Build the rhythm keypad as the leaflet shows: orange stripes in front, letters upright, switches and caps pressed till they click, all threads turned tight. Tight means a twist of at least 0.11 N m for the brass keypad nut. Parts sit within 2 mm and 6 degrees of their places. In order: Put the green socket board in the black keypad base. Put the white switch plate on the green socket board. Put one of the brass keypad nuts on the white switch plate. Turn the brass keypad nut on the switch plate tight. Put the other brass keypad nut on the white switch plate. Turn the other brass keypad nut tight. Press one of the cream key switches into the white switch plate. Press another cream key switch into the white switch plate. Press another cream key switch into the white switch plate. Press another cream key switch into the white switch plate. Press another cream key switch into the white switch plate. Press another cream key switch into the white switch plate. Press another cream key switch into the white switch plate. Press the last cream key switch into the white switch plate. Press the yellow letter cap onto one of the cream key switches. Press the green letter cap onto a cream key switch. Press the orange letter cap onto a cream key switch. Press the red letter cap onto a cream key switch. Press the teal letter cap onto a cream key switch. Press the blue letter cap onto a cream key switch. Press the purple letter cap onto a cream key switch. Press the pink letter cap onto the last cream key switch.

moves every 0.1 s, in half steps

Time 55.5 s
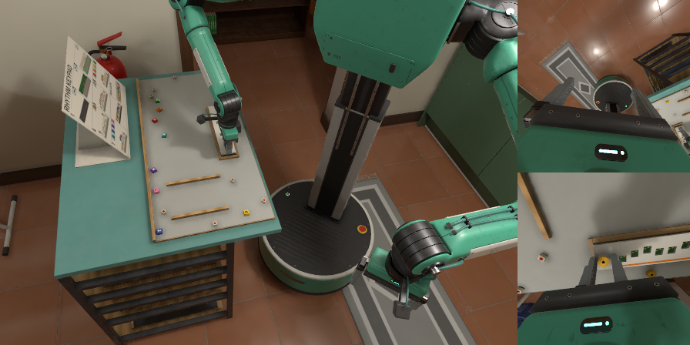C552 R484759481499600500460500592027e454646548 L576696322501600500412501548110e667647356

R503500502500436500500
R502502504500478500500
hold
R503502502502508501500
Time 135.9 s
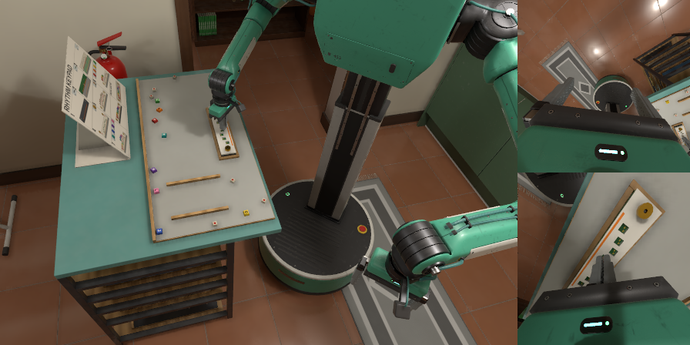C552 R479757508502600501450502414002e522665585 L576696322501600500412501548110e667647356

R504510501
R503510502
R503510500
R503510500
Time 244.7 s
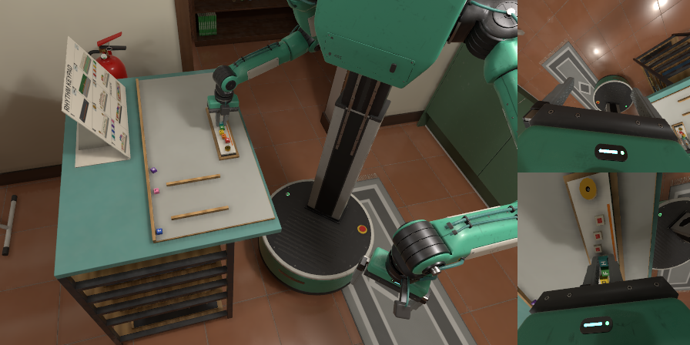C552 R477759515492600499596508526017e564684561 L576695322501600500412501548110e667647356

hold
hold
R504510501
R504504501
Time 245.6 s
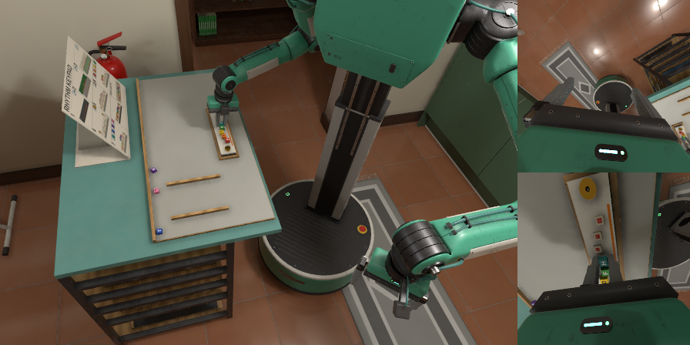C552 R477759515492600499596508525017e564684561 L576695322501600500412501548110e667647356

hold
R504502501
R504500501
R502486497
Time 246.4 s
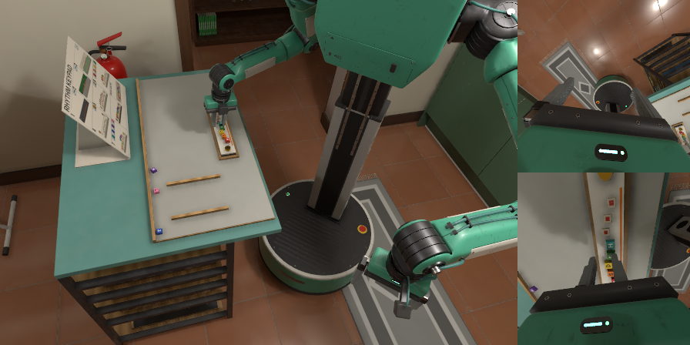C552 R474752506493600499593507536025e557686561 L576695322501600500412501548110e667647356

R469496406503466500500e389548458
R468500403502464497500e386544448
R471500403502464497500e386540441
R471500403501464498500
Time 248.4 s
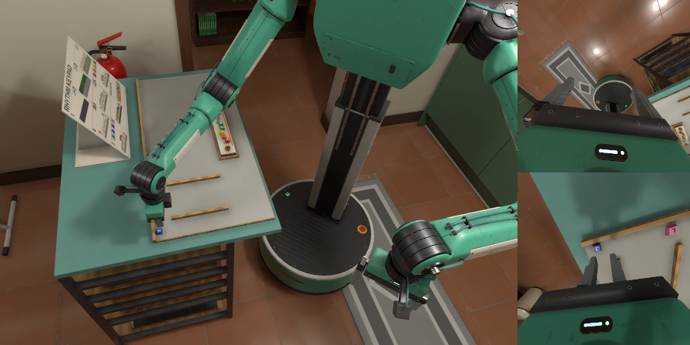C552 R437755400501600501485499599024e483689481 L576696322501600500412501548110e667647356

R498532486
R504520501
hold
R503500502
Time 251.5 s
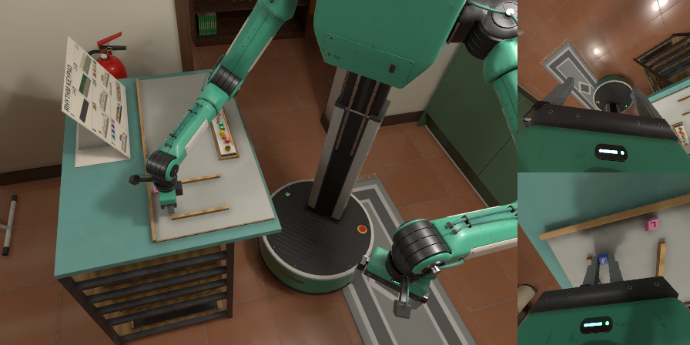C552 R442763417501600500480501598017e487694502 L576695322501600500412501548110e667647356

R506520509502500501509
R503512502
hold
hold
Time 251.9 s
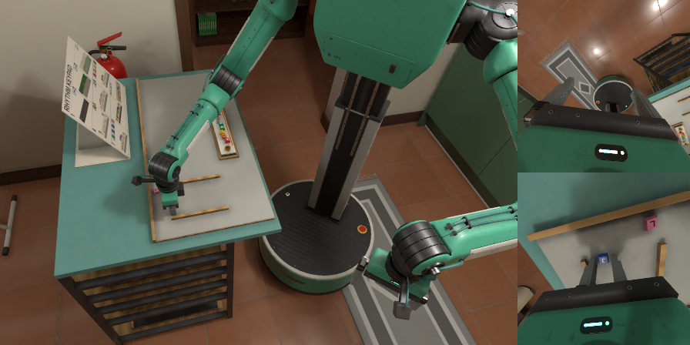C552 R443766418500600500480500598026e488694502 L576696322501600500412501548110e667647356

R503496502
R503484502500496500500
R502472501500488500500
R503478500500458500500
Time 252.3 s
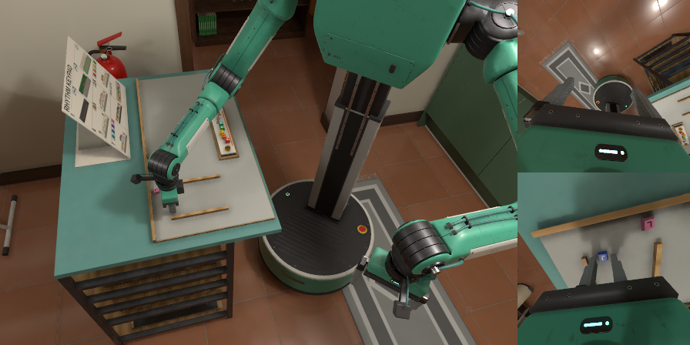C552 R443762418500600500476500597026e487694503 L576696322501600500412501548110e667647356

R503490500500428500500
R500496500500412500500
R500496500500406500500
R502496501500404500500
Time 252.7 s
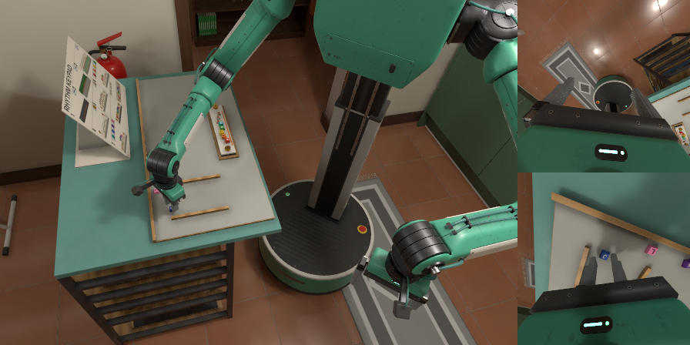C552 R442761418500600500423500564026e479689505 L576696322501600500412501548110e667647356

R502494501500406500500
R500494500500410500500
R502496501500414500500
R502496501500436500500
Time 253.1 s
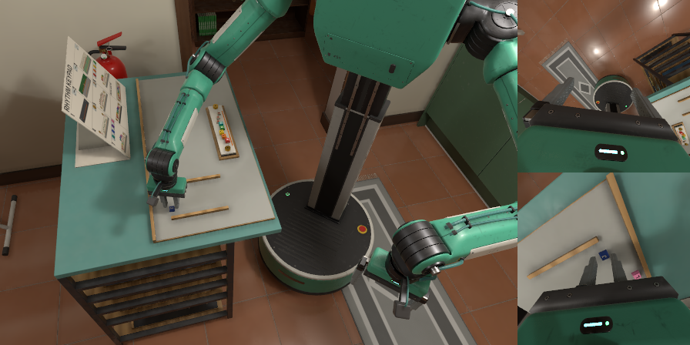C552 R442760418500600500400500499026e471683507 L576696322501600500412501548110e667647356

R502496501500460500500
R504498501500480500500
hold
hold
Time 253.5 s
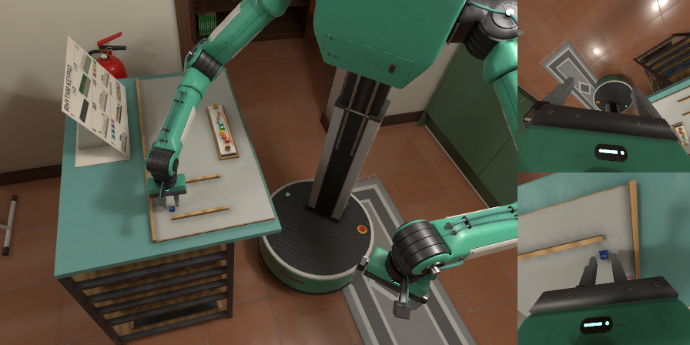C552 R442759418500600500402500480026e469682507 L576696322501600500412501548110e667647356

R502500501
hold
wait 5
R503498502
hold
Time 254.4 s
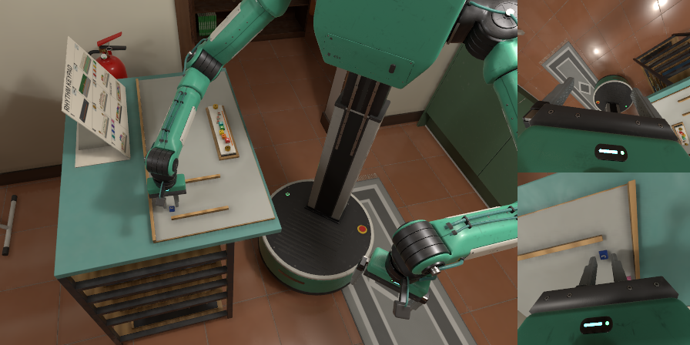C552 R441759418500600500402500480026e469682507 L576696322501600500412501548110e667647356

hold
R503500502
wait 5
R503514502
R503526502
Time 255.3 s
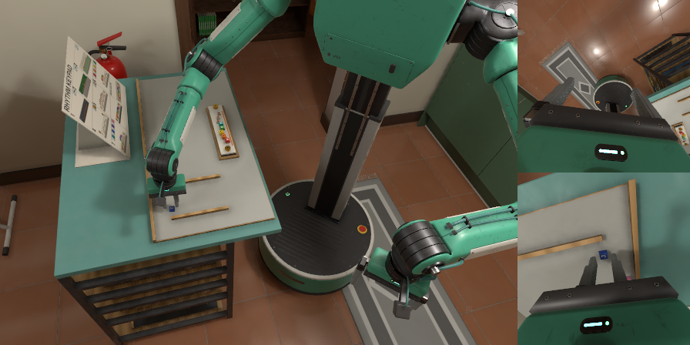C552 R441760418500600500402500480026e470682507 L576696322501600500412501548110e667647356

R504528501
R503524500500500500497
R503514502
R503502502500500500497
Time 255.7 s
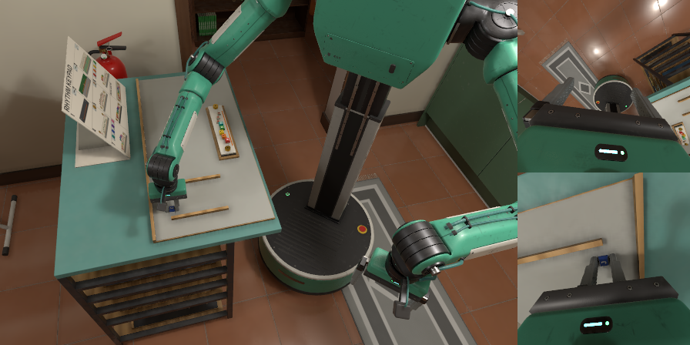C552 R442766418501600500402501480023e471683505 L576696322501600500412501548110e667647356

hold
R502500501500500503497
hold
R504500501500500500497
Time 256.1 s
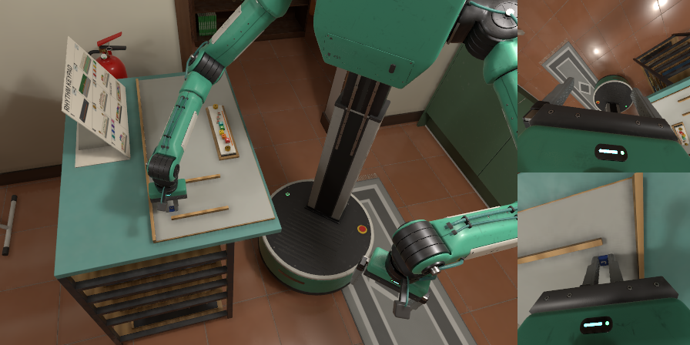C552 R441766418500600501402500480018e471683505 L576695322501600500412501548110e667647356

hold
R504496501
R503482502
R504462505500504500500
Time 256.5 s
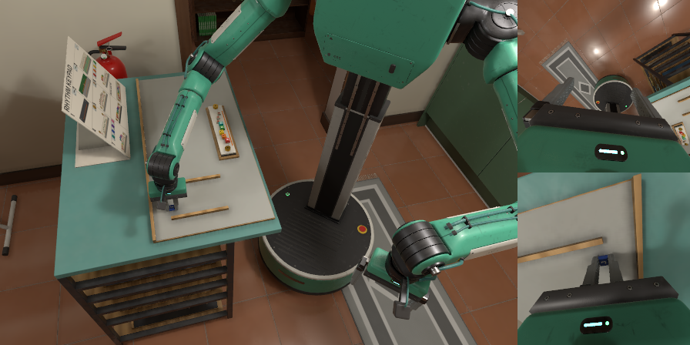C552 R442763418500600501402500481017e471683506 L576696322501600500412501548110e667647356

R507440518500514500500
R512428534500528500500
R520452556500546500500
R527482573500562500500
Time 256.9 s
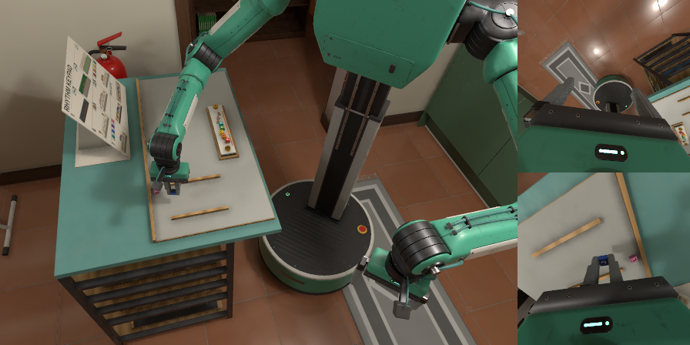C552 R444751427500600500400500508017e469681516 L576696322501600500412501548110e667647356

R529498580500568500500
R528502582501568498500
R529502580501568498500
R528502579500568500500
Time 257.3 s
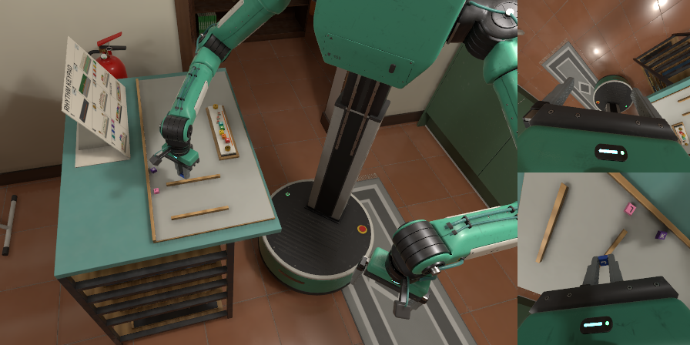C552 R450751445500600500418500558017e476682533 L576696322501600500412501548110e667647356

R528502579500568500500
R529502580500568500500
R528502579502568501500
R526502578502568501500
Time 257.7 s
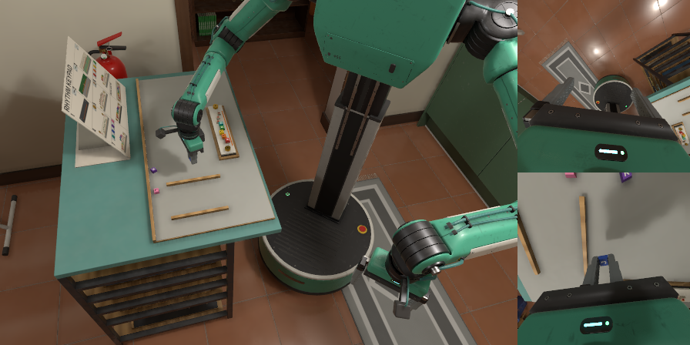C552 R456751462500600500459500591017e488683549 L576695322501600500412501548110e667647356

R529502577500568500500
R529500577500568500500
R528500579501568498500
R528502579501568498500
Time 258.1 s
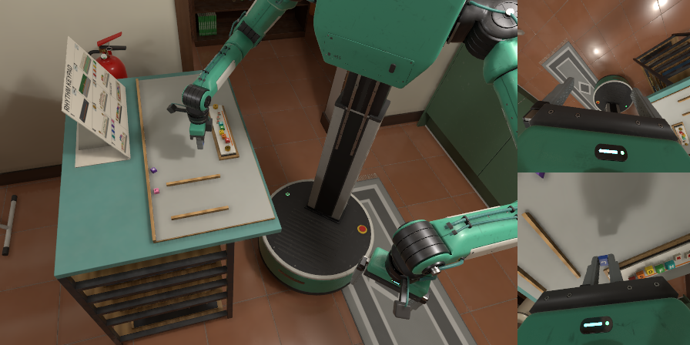C552 R461751480501600500511500599017e506683562 L576696322501600500412501548110e667647356

R528502579502568501500
R526502578502568501500
R526502578500568500500
R527502576500568500500
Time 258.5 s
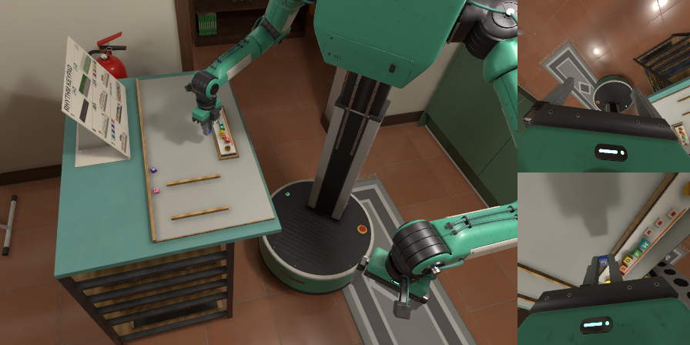C552 R467751498501600500560500580017e528683568 L576696322501600500412501548110e667647356

R529502577502568501500
R526502578502566501500
R525506577502564501500
R523510568500560500500
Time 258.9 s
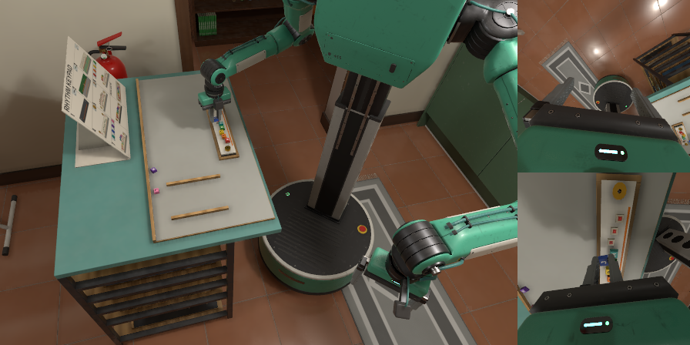C552 R472752515500600500592500540017e550683568 L576696322501600500412501548110e667647356

R518518546500540500500
R511524526502520501500
R504518511502508501500
hold
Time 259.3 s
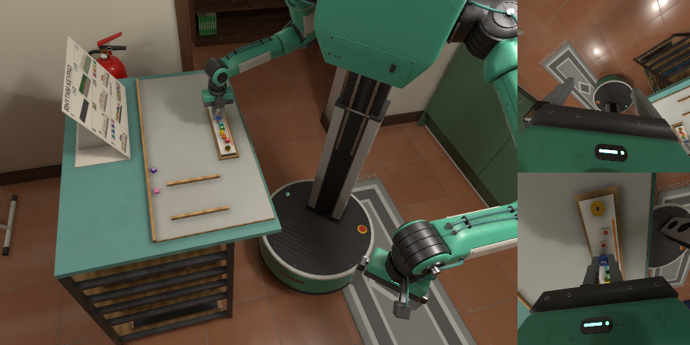C552 R474755520500600500597500526017e557683565 L576696322501600500412501548110e667647356

R504502501500500500500
hold
hold
hold
hold
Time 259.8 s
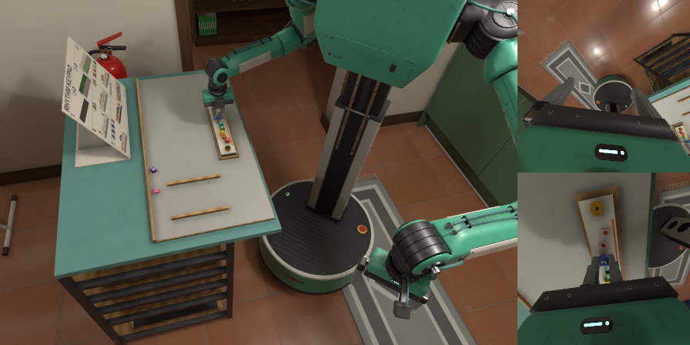C552 R474755520500600500597500526017e557683565 L576696322501600500412501548110e667647356

R503502500
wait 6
R502506501500500500491
R502510501
R502512501
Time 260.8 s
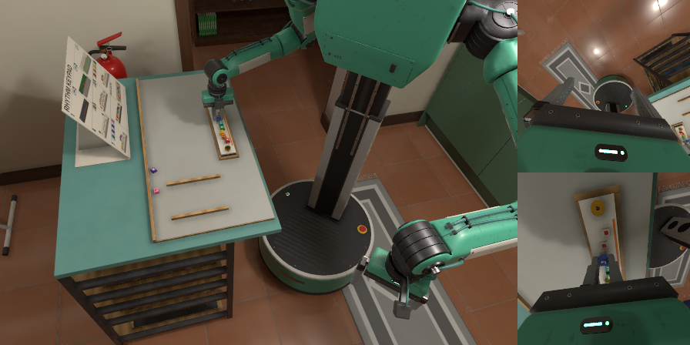C552 R474756519500600500597499526017e557683565 L576696322501600500412501548110e667647356

R502512501
R503510500
R504508501
R504508501
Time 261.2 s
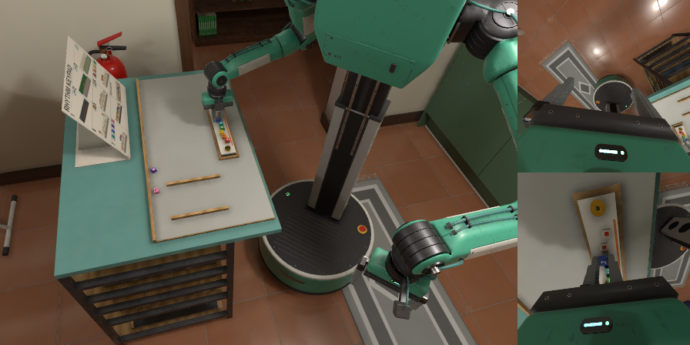C552 R474758520501600500597499526017e557684564 L576696322501600500412501548110e667647356

R503510500
R503512500
R504514501
R503514500
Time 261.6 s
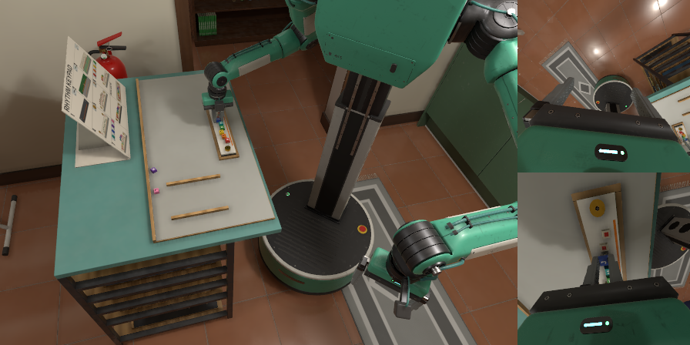C552 R474759520500600501597500526017e557684564 L576696322501600500412500548110e667647356

hold
R503508500
R503504500
R503500500
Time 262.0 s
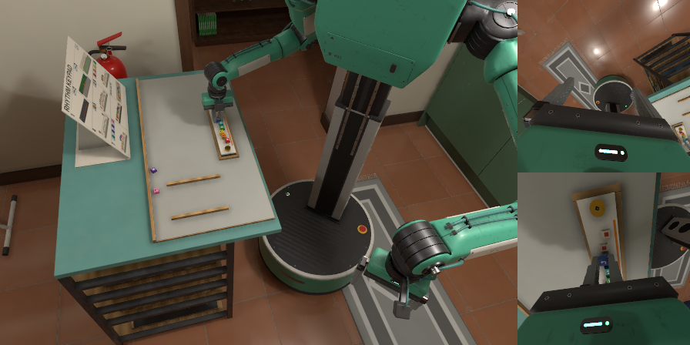C552 R474759520501600501597499526017e557684564 L576696322501600500412501548110e667647356

R503498500
hold
hold
R503500500500500503510
